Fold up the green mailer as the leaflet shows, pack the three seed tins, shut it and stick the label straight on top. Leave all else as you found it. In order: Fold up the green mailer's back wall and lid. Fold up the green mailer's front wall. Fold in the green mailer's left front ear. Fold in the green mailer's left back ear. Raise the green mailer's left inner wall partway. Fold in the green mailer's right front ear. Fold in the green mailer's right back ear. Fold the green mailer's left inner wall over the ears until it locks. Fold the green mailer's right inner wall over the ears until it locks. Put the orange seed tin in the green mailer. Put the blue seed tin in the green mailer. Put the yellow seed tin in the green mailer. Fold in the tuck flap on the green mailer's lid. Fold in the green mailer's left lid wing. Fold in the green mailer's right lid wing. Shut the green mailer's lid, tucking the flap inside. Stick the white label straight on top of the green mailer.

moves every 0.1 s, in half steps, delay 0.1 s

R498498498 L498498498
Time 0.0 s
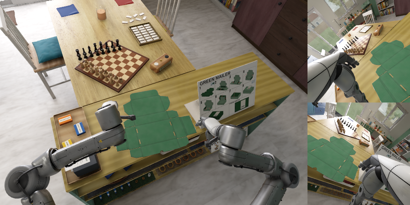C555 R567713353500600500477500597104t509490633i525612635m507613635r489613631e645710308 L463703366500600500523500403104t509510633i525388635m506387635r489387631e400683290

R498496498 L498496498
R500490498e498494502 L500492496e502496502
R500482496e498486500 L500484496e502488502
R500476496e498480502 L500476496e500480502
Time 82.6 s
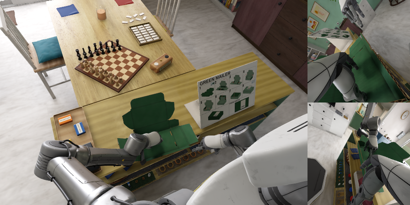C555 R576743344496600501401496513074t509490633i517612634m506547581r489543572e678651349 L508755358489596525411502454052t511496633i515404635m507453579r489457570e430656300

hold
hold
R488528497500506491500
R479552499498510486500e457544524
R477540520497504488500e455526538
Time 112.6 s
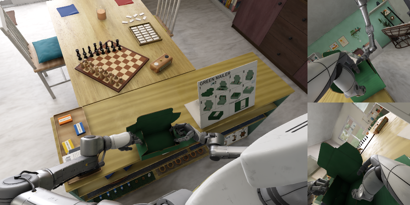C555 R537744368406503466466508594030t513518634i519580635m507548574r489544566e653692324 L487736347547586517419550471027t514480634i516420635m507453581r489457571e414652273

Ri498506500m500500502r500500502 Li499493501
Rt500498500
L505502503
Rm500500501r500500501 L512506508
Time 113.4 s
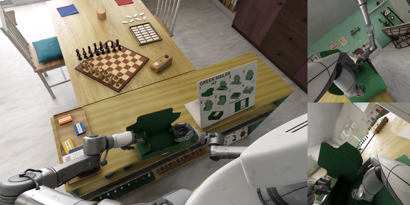C555 R537744368406503466466508594031t513517634i518581635m506547578r489544570e653692324 L490738349548586517419550471030t514480634i516415636m507453581r489457571e416654276

L522526506498500504500
L516522503497500512500i500501500
L512514503493500519500
L509512500491500523500i501502500
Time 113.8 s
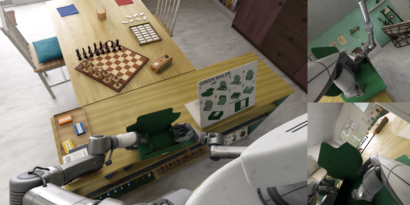C555 R537744368406503466467508594031t513517634i518582636m506547578r489544570e653692324 L494742350545588516417548470030t514480634i516415636m507453581r489457571e418657278

L507510499494500522500t500498500i501503500
L505506498496500513500t500493499i501508499m500500497r500500498
Lr500500497
L501502498t500496499i500505499m500500496r500500497
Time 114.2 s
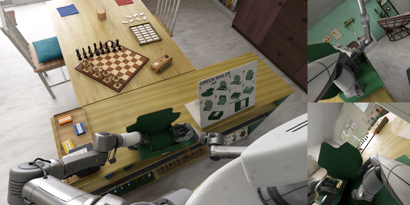C555 R537744368406503466466508594031t513517634i518582636m506547578r489544570e653692324 L494744350533594512412535468028t514479634i516417636m507453580r489457571e418653283

Lt500498500i501503500m500500497r500500497
L501502498499500502500t500494499i501507499m500500497r500499498
L501504498497500507500t500494499
L501508498496500513500t500493499i501508499
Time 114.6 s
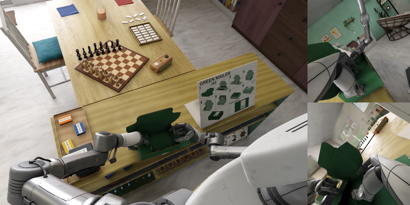C555 R537744368406503466467508594031t513517634i518582636m506547578r489544570e653692324 L494744350532594511412534468027t514479634i516418635m507453576r489456567e418652284

L503508499495502515500t500494499m500500501
L503508499495500515500t500495499
L503508499493500514500t499496500i501507499
L501508498493500514500t499496500i501507499
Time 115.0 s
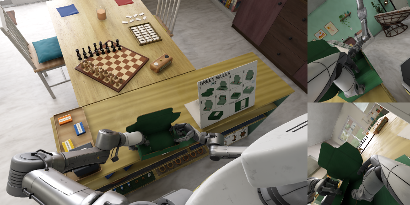C555 R537744368406503466467508594031t513517634i518582636m506547578r489544570e653692324 L494746350523597508409524467023t514475633i516420635m507453575r489456567e418648289

L501508498495500515500t499496500
L501508498494500517500t499496499i501507499
L501508498494502517500t499496499
L500508500493502514500t499497500
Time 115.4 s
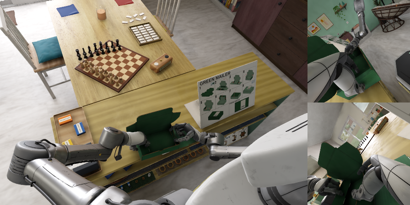C555 R537744368406503466467508594031t513517634i518582636m506547578r489544570e653692324 L494747350512599504407513466020t515473633i516422635m507453576r489456567e420643296

L500506500493500514500t499497500
L501506498496500513500t499497500i501505500
L499504497t498497500i500505500
L497504496t498497500
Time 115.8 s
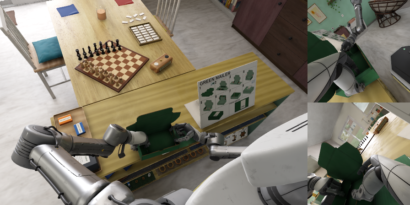C555 R537744368406503466467508594031t513517634i518582636m506547578r489544570e653692324 L493749350503600501406503466017t515472633i517424634m507453576r489456567e423637304

L495504497499500502500t498496499i500505499
Lt498496499i501506499
L496502498t500496499
Lt500497500
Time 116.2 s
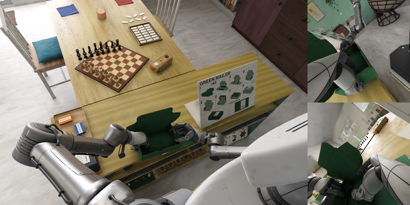C555 R537744368406503466467508594031t513517634i518582636m506547578r489544570e653692324 L492749349500600500406500466012t516468633i516426635m507453576r489456567e423637305

L495500496t500498500
Lt499498500i500506499
L496500498t500497499i501508499
L496500498t500498499i501506499
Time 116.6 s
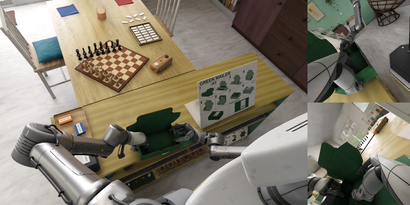C555 R537744368406503466467508594031t513517634i518582636m506547578r489544570e653692324 L492749349500600500406500466010t516466633i516427635m507453576r489456567e423636304

L495500497i501506499
Lt499498500
Lt499498500
Lt499499500
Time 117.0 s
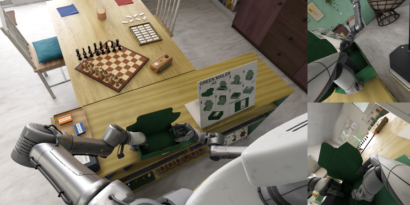C555 R537744368406503466467508594031t513517634i518582636m506547578r489544570e653692324 L491749349500600500406500466008t516465633i517428635m507453575r489456567e423636304

Lt500498500i501507499
Lt500499500
Li500504499
L504502500t500500499i500501500
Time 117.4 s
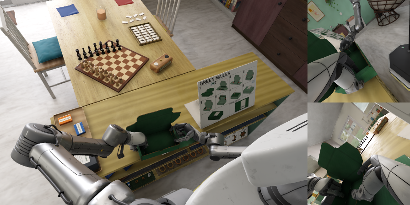C555 R537744368406503466467508594031t513517634i518582636m506547578r489544570e653692324 L491749349500600500406500466007t516464633i517428635m507453575r489456567e423636304

L508504502t500501500i500499500
L512504503t500501500
L513504504i500498500
L510504503t500499500
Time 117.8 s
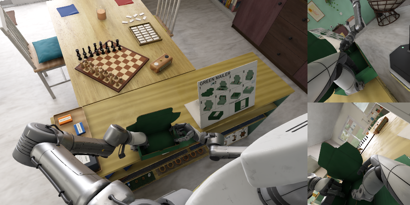C555 R537744368406503466467508594032t513517634i518582636m506547578r489544570e653692324 L493750349500600500406500466012t515468633i517427635m507453576r489456567e424637305

hold
Lt501495499i500499500
hold
Lt500493499i500506499m500500504r500501504
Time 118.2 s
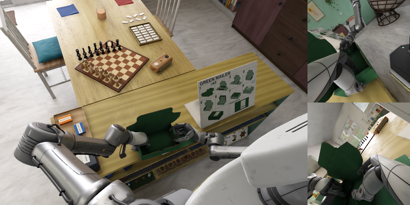C555 R537744368406503466466508594032t513517634i518582636m506547578r489544570e653692324 L493750349500600500406500466015t515470634i517425635m507453576r489456567e424637305

L502502501t501482495i502518495m500500501r500501502
L500502500t503471490i504528490m500500497r500500498
L498502499t503469489i504526490m500500497r500500497
Lt503468488i502516494m500500497r500500497
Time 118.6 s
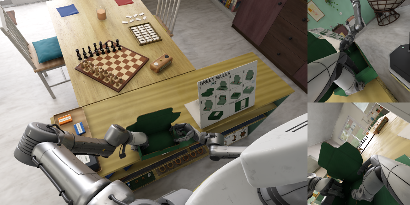C555 R537744368406503466467508594032t513517634i518582636m506547578r489544570e653692324 L493750349500600500406500466004t516467633i519441631m507452576r489456567e424637305

L500502500t503468487i501506498m500500497r500500497
L498502499t503469487m500500497
Lt503470487m500500497r500499497
L498502499t503471488m500500497r500499497
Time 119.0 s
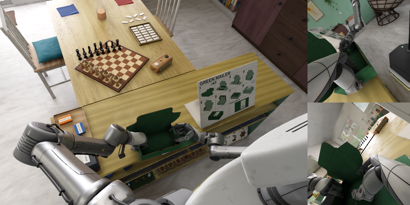C555 R537744368406503466467508594032t513517634i518582636m506547578r489544570e653692324 L492750349499600500406499467001t516464633i519444631m507449573r489456564e424637305

L499502497t503472488i501507497
L499502497t502474489i501509497m500501498r500499498
L499502497t502476489i501511496r500499499
L499502497t503472488i502515494m500501498r500498499
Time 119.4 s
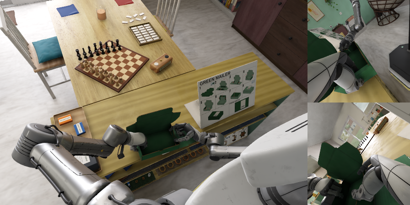C555 R537744368406503466467508594032t513517634i518582636m506547578r489544570e653692324 L491750349499600500406499466000t517461632i518441632m507449570r489455561e423637304

Lt503473489i503516494m500501498
Lt503473489
Lt502473488
L501502498t502474488i502517493
Lt502474488i502518493
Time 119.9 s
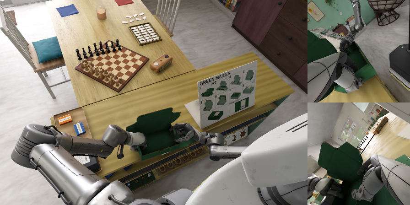C555 R537744368406503466467508594032t513517634i518582636m506547578r489544570e653692324 L491750349500600500406500466000t517459633i519440633m507451568r489453560e423637304

Lt502474488
R503510499 L500504500t502477490i503514494
R503504499 L500512500t501481492i501511496
R503500499 L501518503t501484493i500508497
L499522502t501485495i500506499
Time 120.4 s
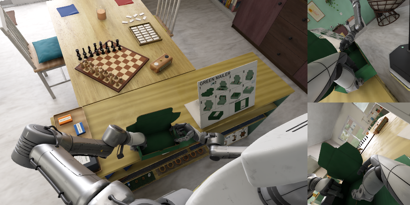C555 R537744368406503466467508594032t513517634i518583636m506547578r489544570e653692324 L491750349500600500406500466000t517459633i519440633m507451568r489453560e423637304

R502502501m500500501 L497528501500500500500t501488496i501508498
Rt500498500 L498534499t501488497i501507498
L498538499t501489497
L495544497t501488496i501505498
